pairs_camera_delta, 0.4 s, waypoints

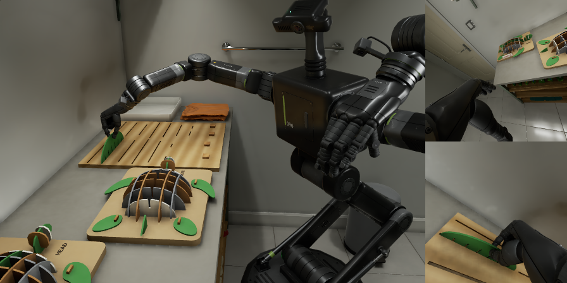R -390 -25 1354, -7 92 39, -98 -14 13, 0, tips 15 38 125, 16 56 126, 6 44 74, -10 41 66, -21 39 59. L 233 27 597, 1 92 38, 90 -17 39, 96, tips 15 12 123, 21 -106 124, 4 -106 125, -13 -107 122, -28 -104 102. Base. Camera 1362, -1 -93 -38

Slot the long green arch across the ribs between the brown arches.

R: position x=+1 y=+3 z=+1 rotation rx=+0.0 ry=-0.1 rz=+0.1 thumb thumb_x=+1 thumb_y=+6 thumb_z=-2 index index_x=+1 index_y=-7 index_z=-2 middle middle_x=+0 middle_y=+0 middle_z=-3 ring ring_x=+0 ring_y=+0 ring_z=-3 little little_x=+0 little_y=+0 little_z=-2 | L: position x=+0 y=+0 z=+0 rotation rx=+0.0 ry=+0.0 rz=+0.1 | base forward=+0 left=+0 turn_left=+0.0
